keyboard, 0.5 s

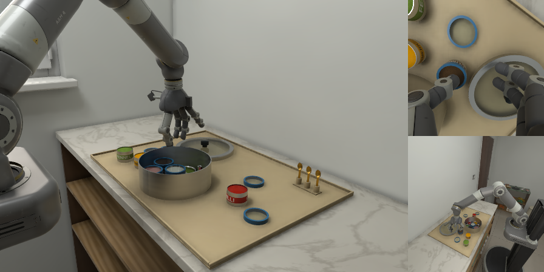R -90 368 1075, 3 100 6, 48 -6 88, 62, tips 0 -43 175, 30 43 178, 0 42 178, -30 125 157. Base. Camera 1300, 0 32 95, 100 -1 0

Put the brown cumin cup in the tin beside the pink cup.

> a23 r9 s34 k15 e1 l14 z2
